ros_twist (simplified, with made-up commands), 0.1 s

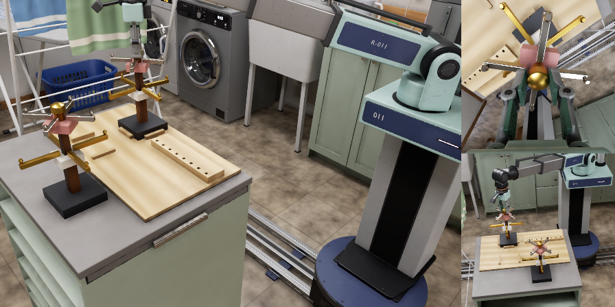R 629 -593 262, 0 0 -100, -56 -83 0, 29. Base. Camera 1222 390 635, -60 -60 -53, -72 69 4

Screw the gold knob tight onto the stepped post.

twist: {linear: {x: 0.000, y: 0.000, z: 0.000}, angular: {x: 0.00, y: 0.00, z: 1.01}}
gripper: {position: 0.026}
cmd_vel: {linear: {x: 0.000, y: 0.000}, angular: {z: 0.00}}
